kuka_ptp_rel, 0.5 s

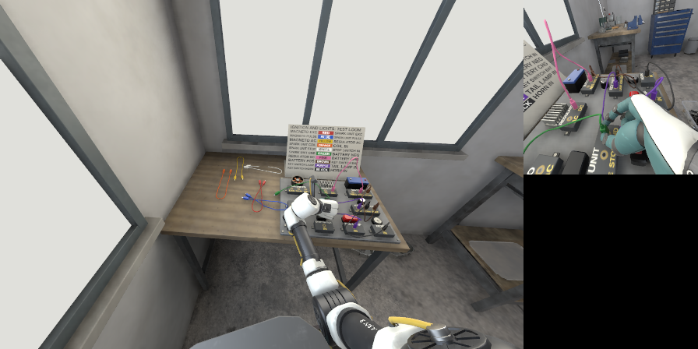R joints 18 8 77 -45 -79 134, 515 -429 57, 62 -32 -72, -46 -89 0, 1, tips 17 35 125, 24 58 126, 7 45 63, -10 43 56, -22 41 51. Torso joints 373. Base. Camera 76 -9 667, 74 -20 -64, -25 -97 1

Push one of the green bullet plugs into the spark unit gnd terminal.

PTP_REL {A1 0.00, A2 -0.02, A3 0.05, A4 -0.03, A5 -0.03, A6 -0.02}
GRIP(7.6)
SET_thumb({thumb_x -0.8, thumb_y -4.4, thumb_z 0.2})
SET_index({index_x -6.0, index_y 4.9, index_z 0.3})
SET_middle({middle_x 0.0, middle_y -0.6, middle_z 5.8})
SET_ring({ring_x 0.2, ring_y -0.9, ring_z 3.2})
SET_little({little_x 0.7, little_y -2.8, little_z 3.3})
